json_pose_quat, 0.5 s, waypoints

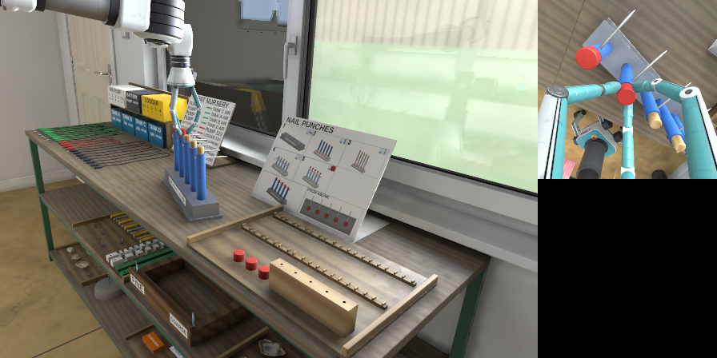R 509 -634 210, -1 0 -100, -89 -46 1, 21, tips 0 -17 198, 13 7 198, -16 10 199. Base. Camera -775 -554 509, 90 -27 -34, -27 -96 4
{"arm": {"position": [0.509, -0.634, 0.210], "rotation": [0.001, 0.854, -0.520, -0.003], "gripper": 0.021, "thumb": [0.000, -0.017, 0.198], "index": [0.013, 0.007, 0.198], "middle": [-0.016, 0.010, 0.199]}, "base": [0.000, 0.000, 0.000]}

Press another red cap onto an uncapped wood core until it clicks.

{"arm": {"position": [0.510, -0.635, 0.208], "rotation": [0.001, 0.854, -0.520, -0.002], "gripper": 0.006, "thumb": [-0.001, 0.001, 0.193], "index": [-0.009, -0.003, 0.189], "middle": [0.010, -0.008, 0.187]}}
